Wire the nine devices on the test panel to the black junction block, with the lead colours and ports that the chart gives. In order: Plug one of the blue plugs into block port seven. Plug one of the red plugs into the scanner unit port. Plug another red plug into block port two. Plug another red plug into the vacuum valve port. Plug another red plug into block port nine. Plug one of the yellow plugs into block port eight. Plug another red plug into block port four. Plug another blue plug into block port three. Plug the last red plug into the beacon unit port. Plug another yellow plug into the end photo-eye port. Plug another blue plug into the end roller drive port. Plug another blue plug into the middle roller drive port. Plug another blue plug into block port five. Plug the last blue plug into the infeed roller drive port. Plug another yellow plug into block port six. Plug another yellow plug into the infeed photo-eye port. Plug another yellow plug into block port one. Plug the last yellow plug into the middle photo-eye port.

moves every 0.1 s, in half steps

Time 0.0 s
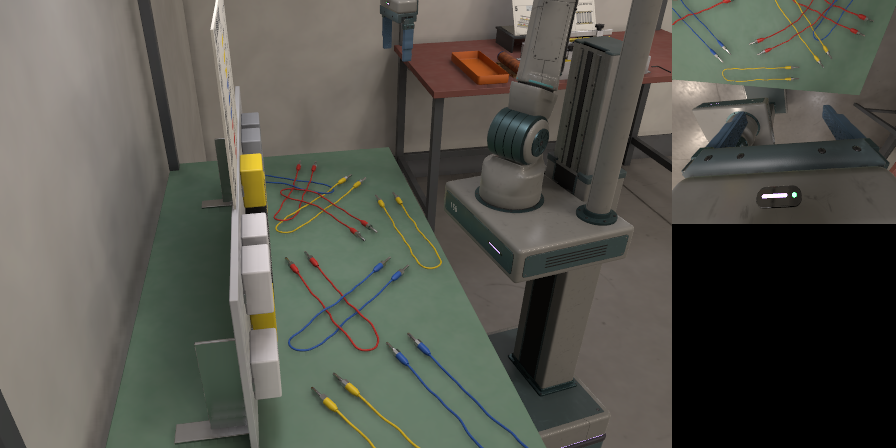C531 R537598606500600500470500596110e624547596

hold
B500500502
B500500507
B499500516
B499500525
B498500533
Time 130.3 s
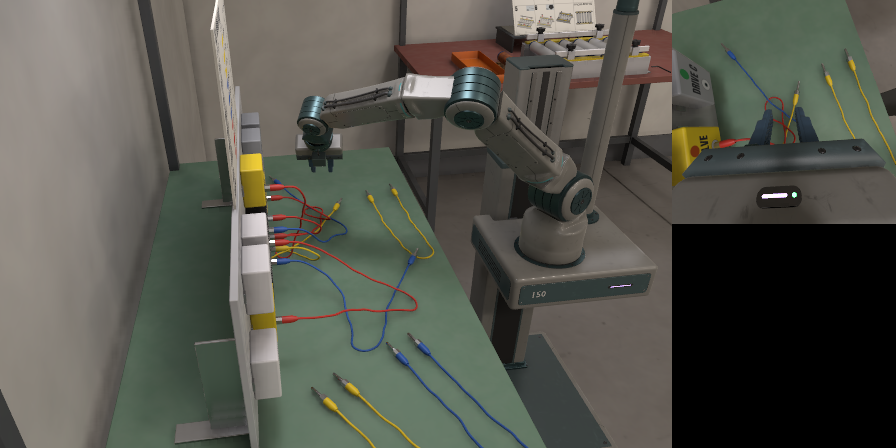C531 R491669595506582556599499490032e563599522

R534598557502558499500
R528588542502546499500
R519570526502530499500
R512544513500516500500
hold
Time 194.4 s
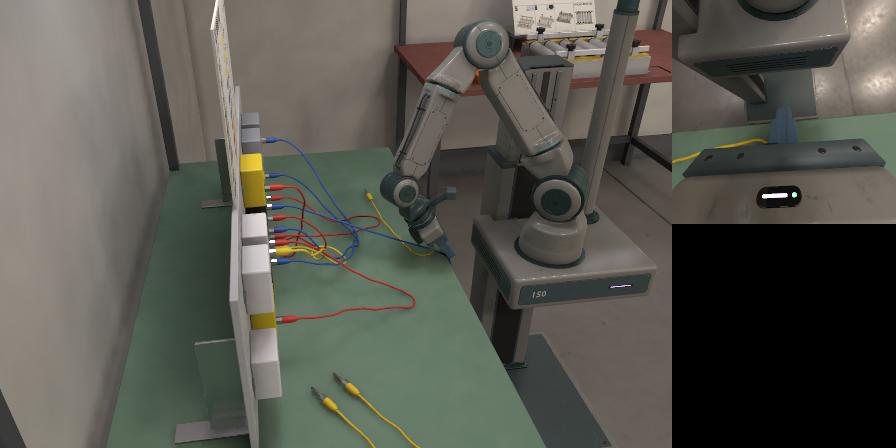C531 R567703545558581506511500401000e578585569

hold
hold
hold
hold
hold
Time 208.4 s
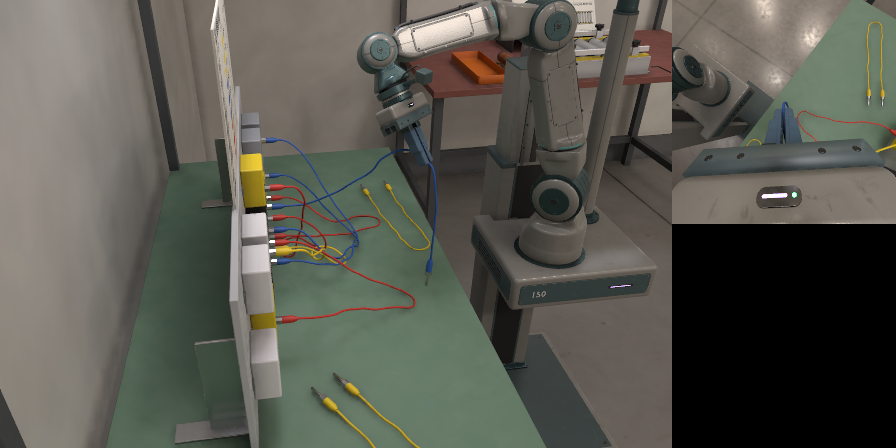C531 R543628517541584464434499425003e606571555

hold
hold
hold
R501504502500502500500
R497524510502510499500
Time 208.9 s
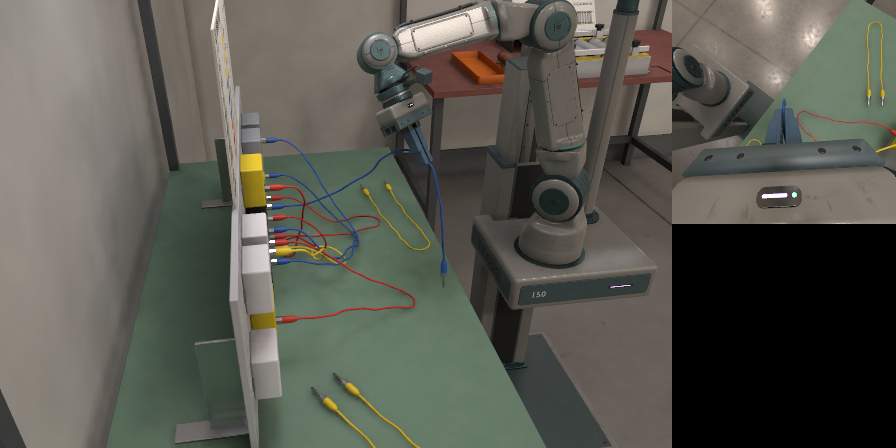C531 R543628517540584464434499425003e606571555

R492548520502518499500
R489560535499524498500
R488562548499526498500e503502518
R487560557499528498500
R484556561499528498500
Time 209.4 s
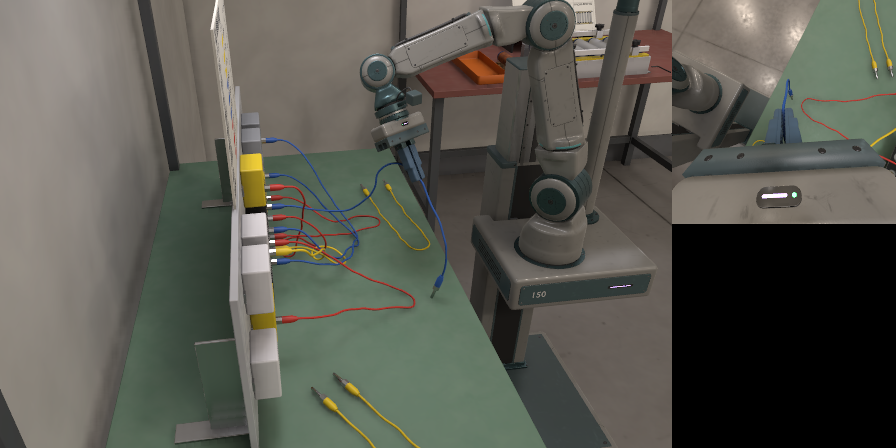C531 R541643527534583455420500441003e606571559

R484554563497524500500
R485554565497522500500
R485554565497522500500
R486554562499522498500
R487554561500520500500
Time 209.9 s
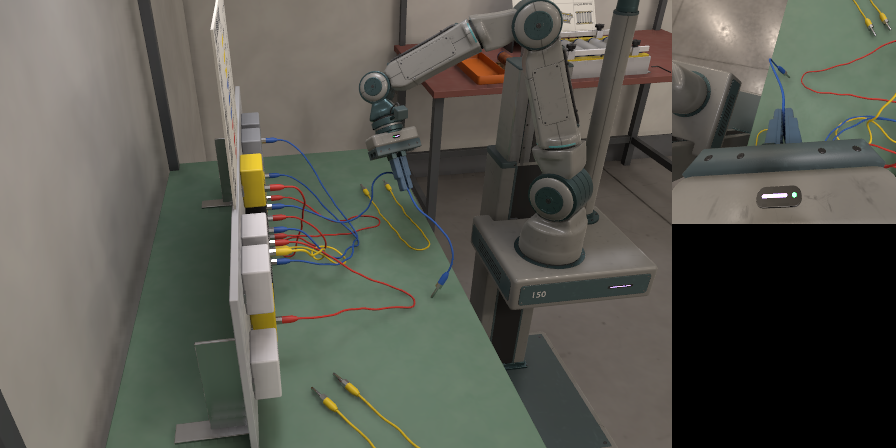C531 R537657544524581447409500459003e603573566

R487556561498518501500
R489558560497518500500e480516547
R489560560497516500500
R491562556497514500500
R490564551500512500500
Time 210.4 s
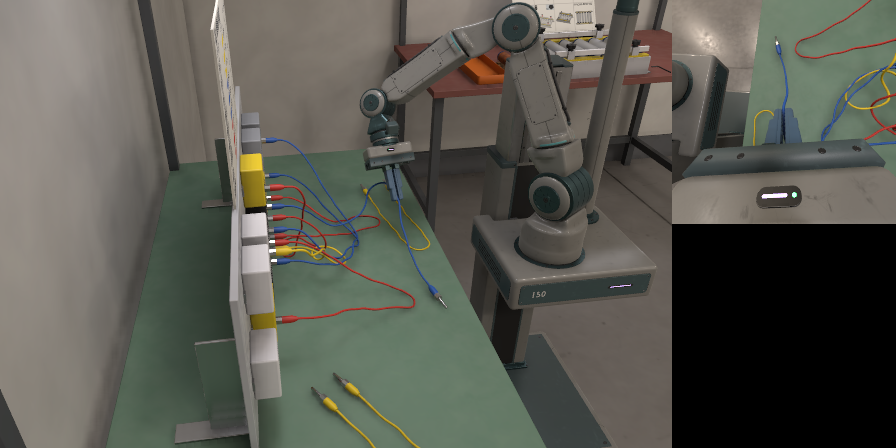C531 R534673560516580442404500474003e597578577

R492566550500512500500
R492568547498512501500e466526532
R494572544498510501500e458528520
R494574536500506500500e456530522
R498568528500504500500
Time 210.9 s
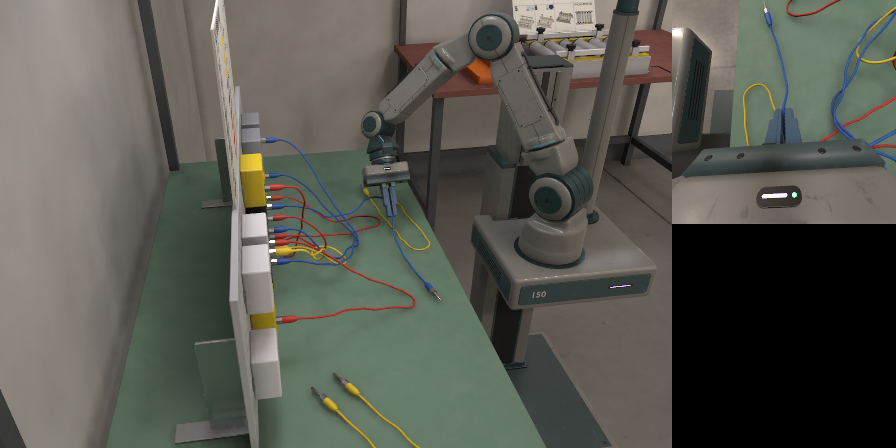C531 R533692572511579440402500482003e587585586

R500556520500504500500
R501532509
R500510503
hold
hold
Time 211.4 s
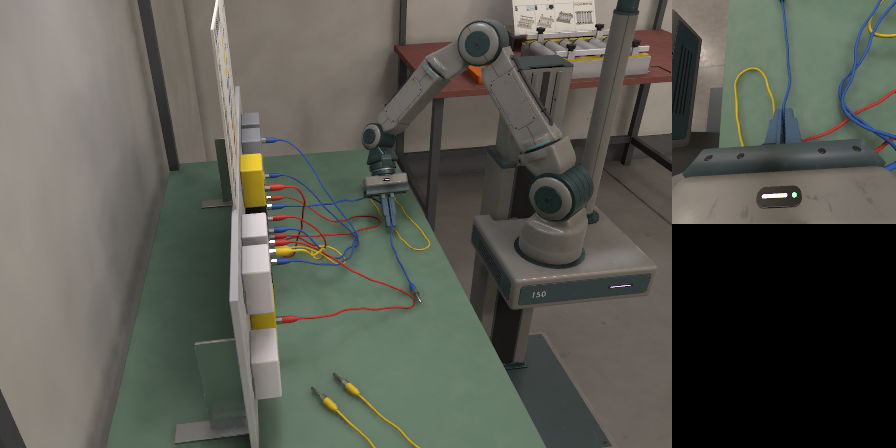C531 R533700575510579439401500484003e584589590

R500500500
hold
hold
hold
hold
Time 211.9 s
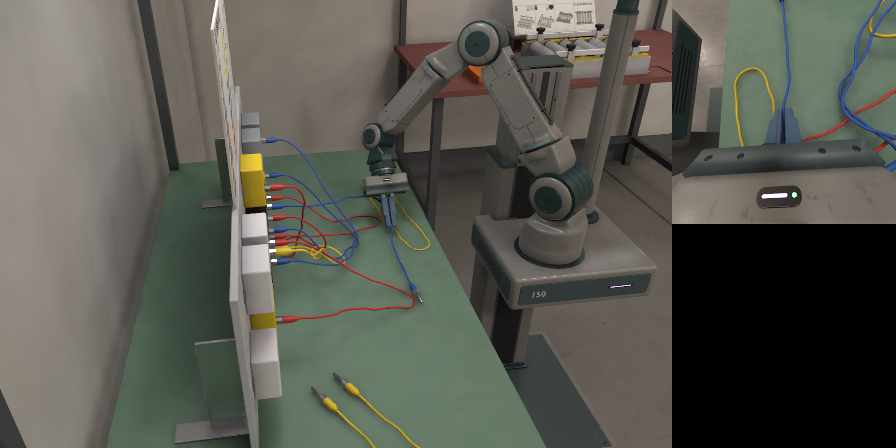C531 R533700575510579440401500484003e584589590

R498506524500498500500e487508499
R497512547500496500500e480516507
R498514558499496498500e484522519
R499510553500496500500e489520523
R499506533
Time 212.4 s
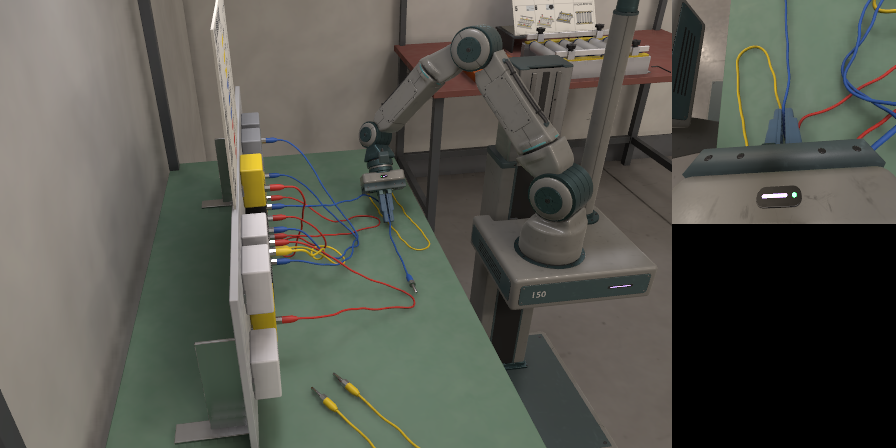C531 R532702585512579440402500481003e581593593

hold
hold
hold
hold
hold
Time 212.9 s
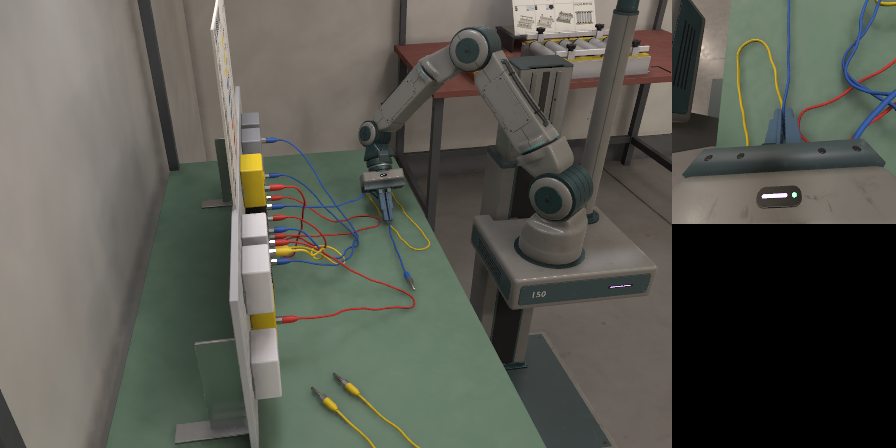C531 R532703587512579440402500481003e581593593

hold
hold
hold
hold
hold
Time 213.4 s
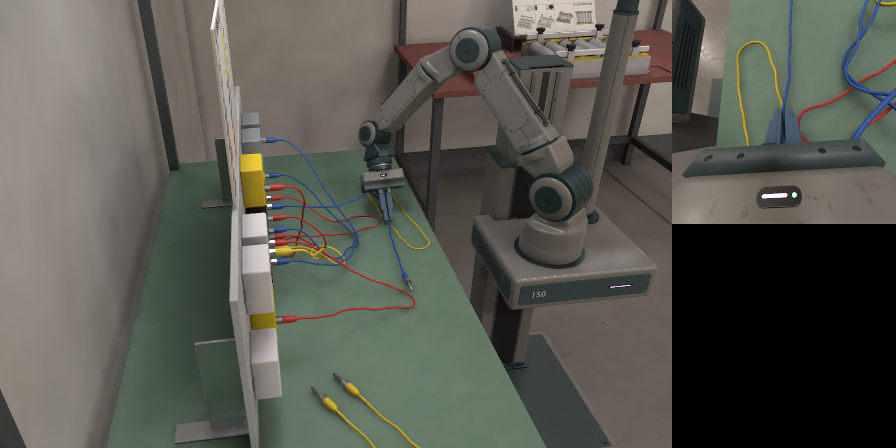C531 R532702587512579440402500481003e581593593

R500500500500500500529
hold
hold
hold
R500494500
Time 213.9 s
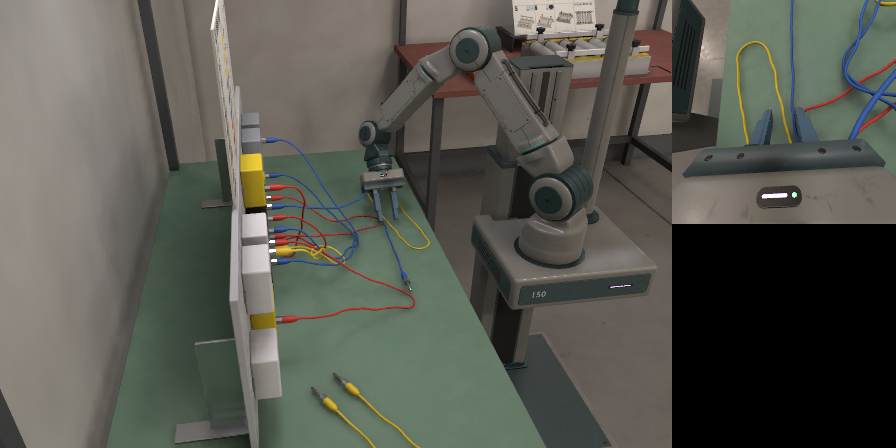C531 R532703587512579440402500481032e581593593

R499468506
R498438511e512474469
R499404513e524462458
R501386502e539458455
R511390475500502500500
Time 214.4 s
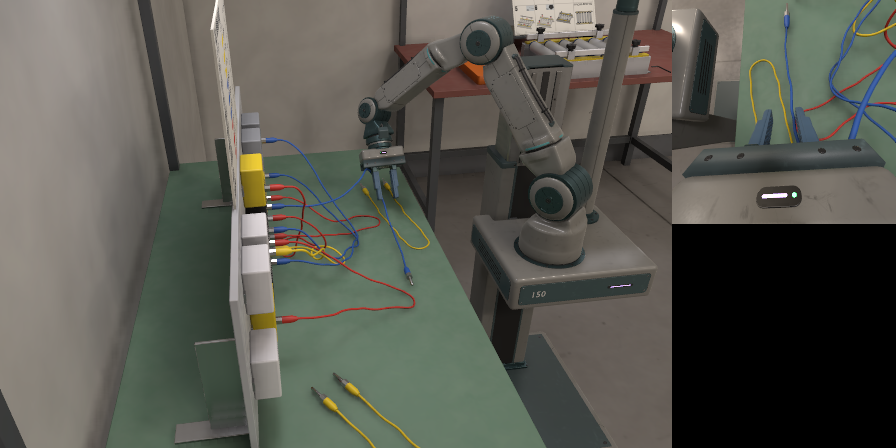C531 R532684588512579440402500481032e586585585

R518412440500502500468
R524456404500502500500
R526500385502502499500
R525532381502502499500
R522544383502502499500
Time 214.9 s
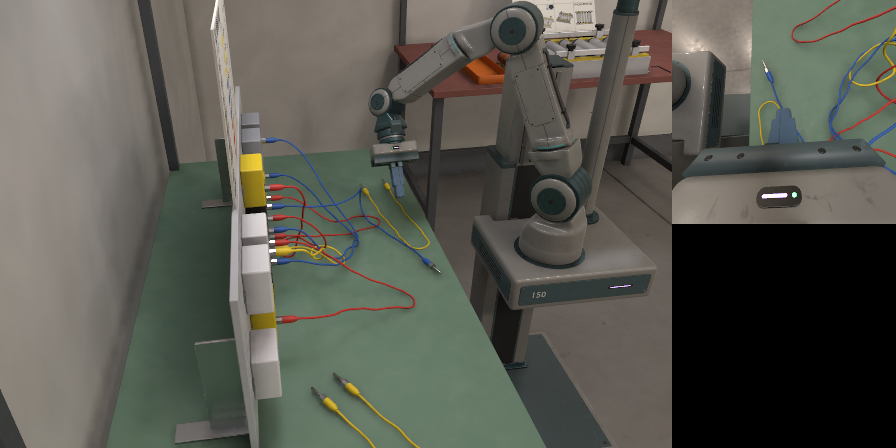C531 R537675564510580441401500483000e597576570

R517550384501504502500
R511552386501504502500
R502552387503504500500
R494552396503504500500e471508487
R491550425504504502500e464512499
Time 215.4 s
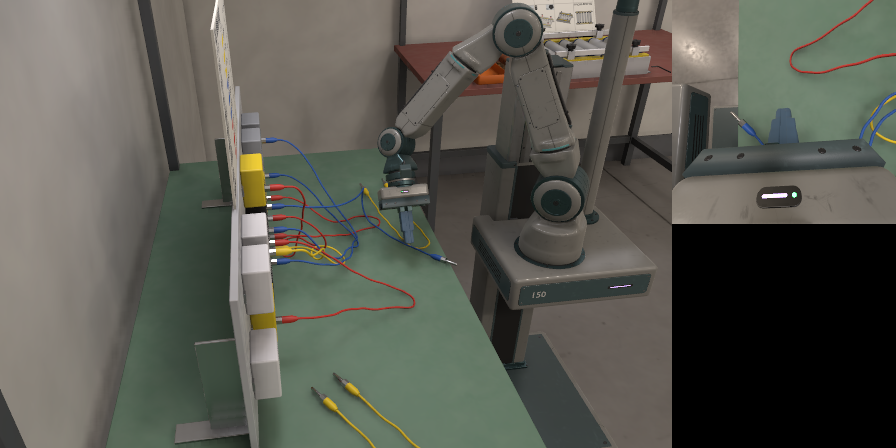C531 R539688536509581442401500486000e593576563

R491544457
R494526482
hold
hold
hold
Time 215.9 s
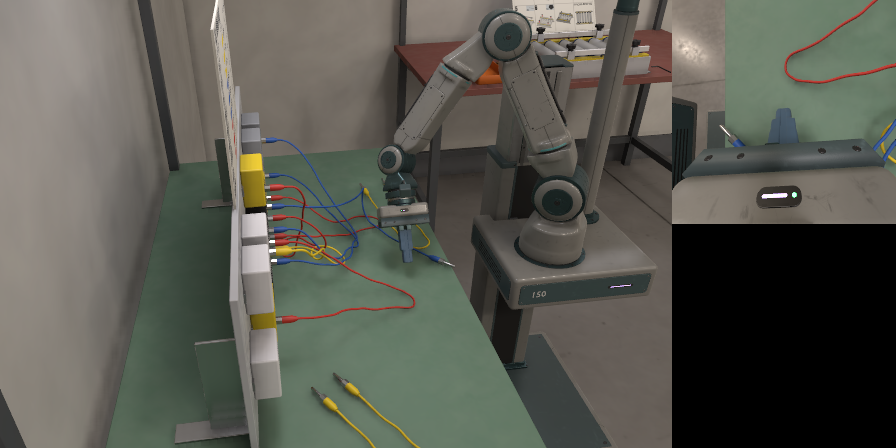C531 R537695528507582443401500487000e588578564

hold
hold
R500500500500500500532
hold
hold
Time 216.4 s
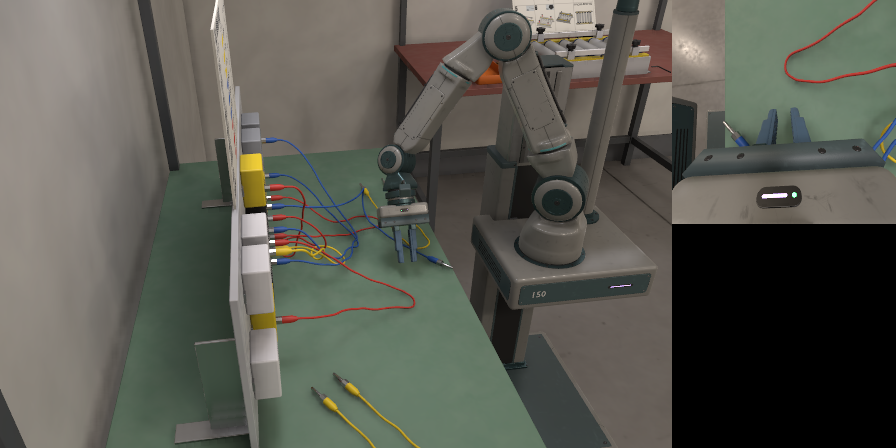C531 R537695528507582443401500487032e588578564

hold
hold
hold
hold
hold
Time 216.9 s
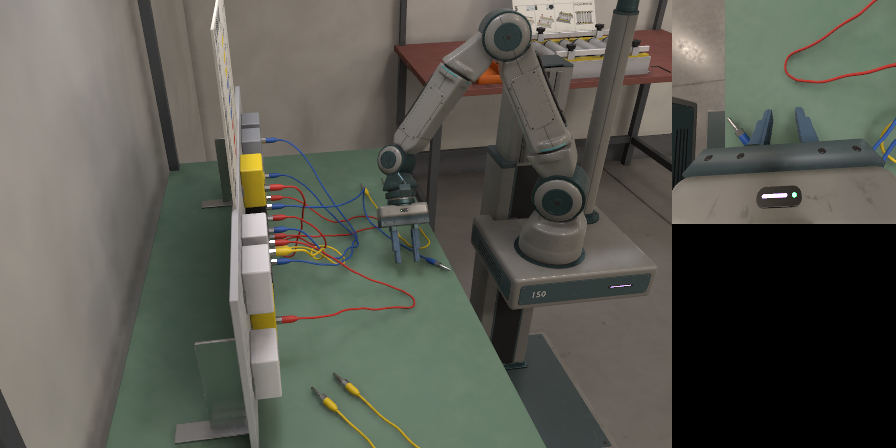C531 R537695528507582443401500487032e588578564

hold
hold
hold
hold
hold
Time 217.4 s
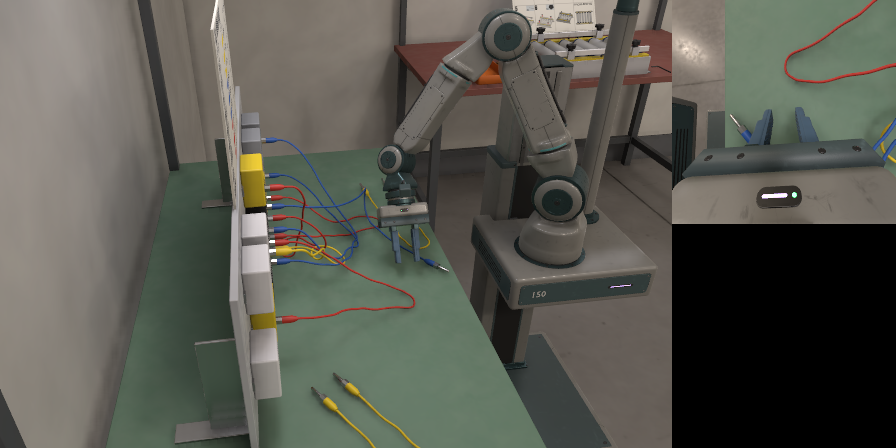C531 R537695528507582443401500487032e588578564

hold
hold
hold
hold
hold
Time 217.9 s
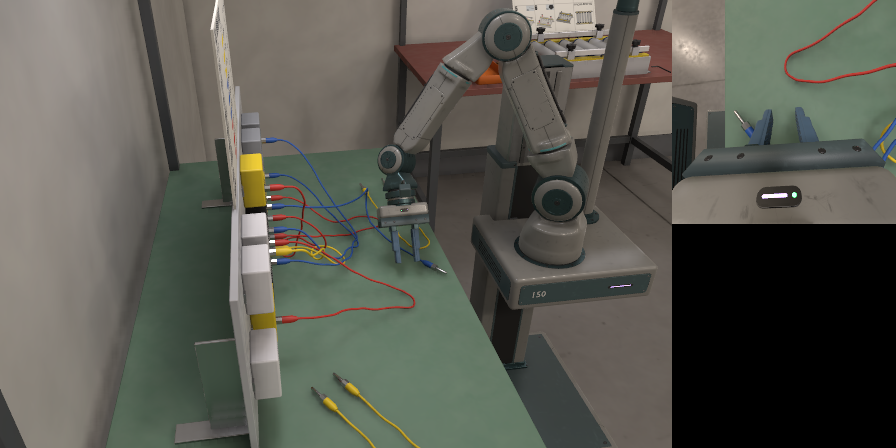C531 R537695528507582443401500487032e588578564

hold
hold
hold
hold
hold
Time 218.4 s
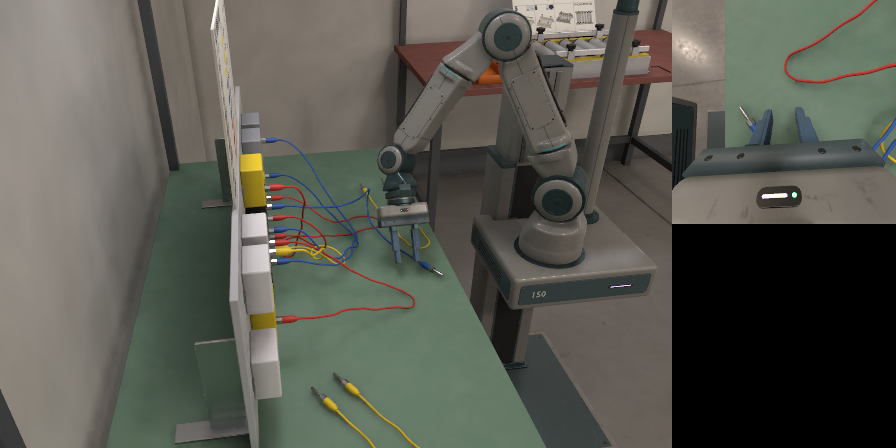C531 R537695528507582443401500487032e588578564

hold
hold
hold
hold
hold
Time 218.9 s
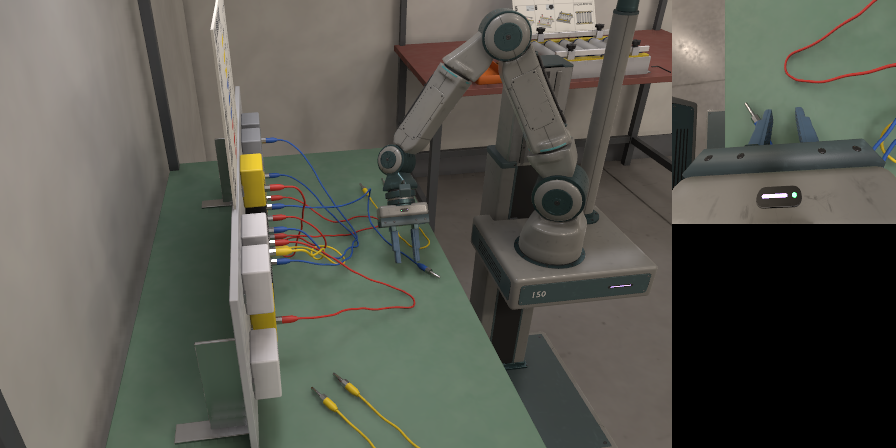C531 R537695528507582443401500487032e588578564

hold
hold
hold
hold
hold
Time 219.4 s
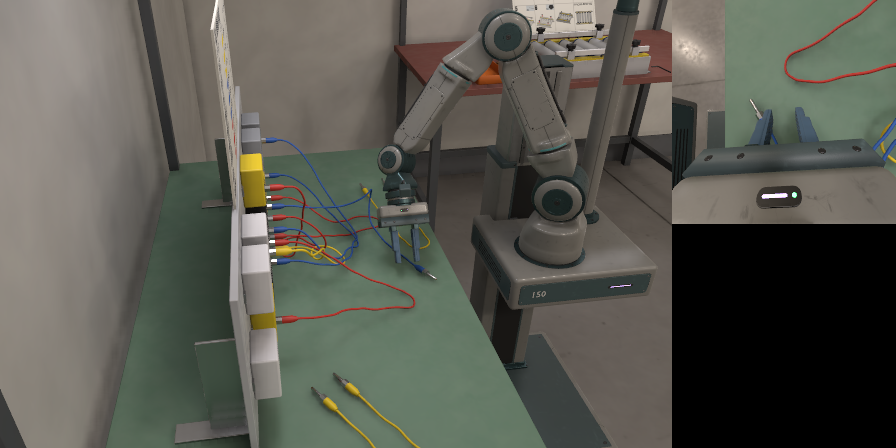C531 R537695528507582443401500487032e588578564

hold
hold
hold
hold
hold
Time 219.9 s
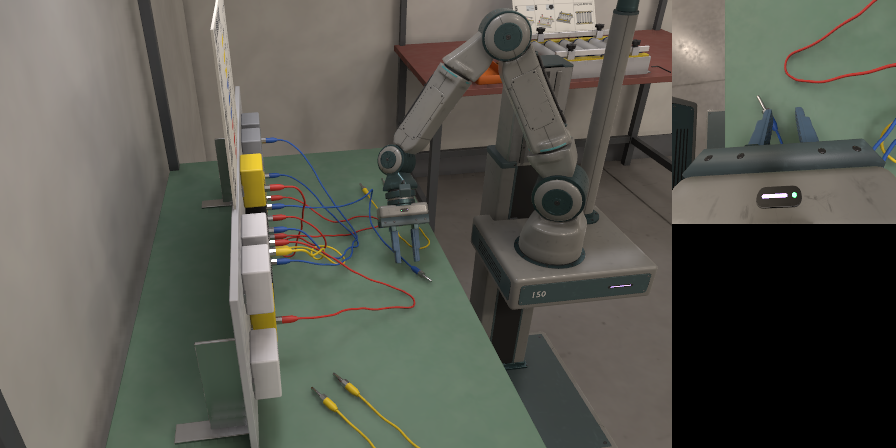C531 R537695528507582443401500487032e588578564

hold
hold
hold
hold
R499502496500488500500
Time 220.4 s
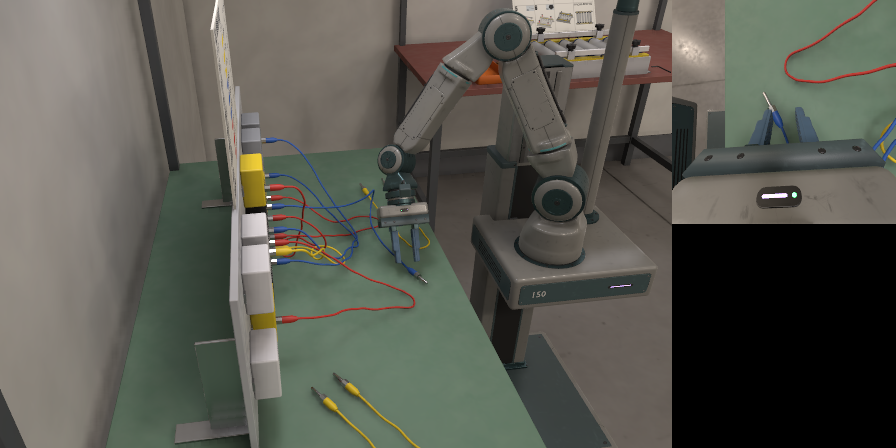C531 R537695528507582443401500487032e588578564

R499504491500474500500
R496508488502464499500
R498510487502460499500
R497520485500460500500
R496528484500464500500
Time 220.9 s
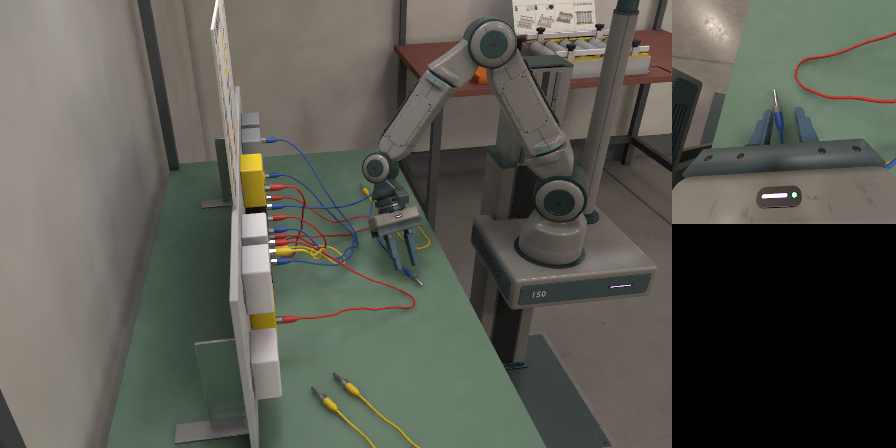C531 R537698525524582448409500458032e579583564

R496530488500474500500
R498526494500486500500
R500518500
R500512500
R500506500
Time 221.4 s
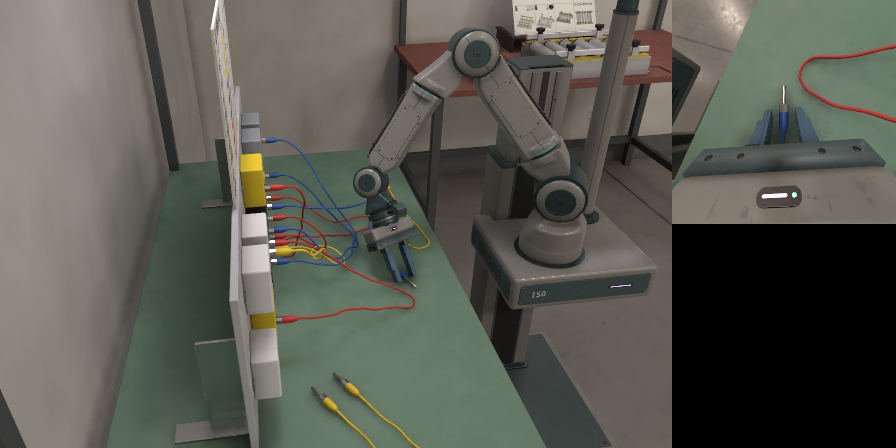C531 R536704523531582452415500447032e573587564

R500506500500500500468
hold
hold
hold
R506506501
